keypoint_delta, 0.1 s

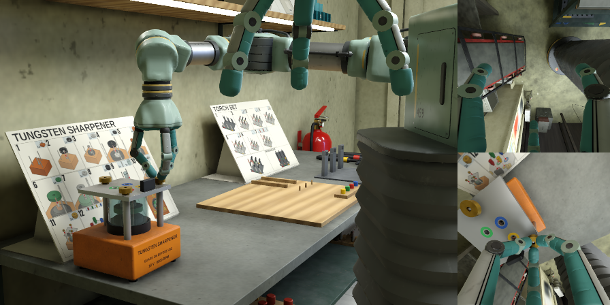R -142 210 1054, 0 100 0, 100 0 -5, 11, tips 0 -13 144, 13 5 145, -12 7 145. L 74 11 489, 0 100 0, 2 0 100, 142, tips 0 82 147, 71 -41 147, -71 -41 147. Base. Camera 397, 0 16 99, 100 0 0

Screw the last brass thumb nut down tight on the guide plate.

R500502499515500513484500490t500506497i487495493m512493493 L500500500 B500500500
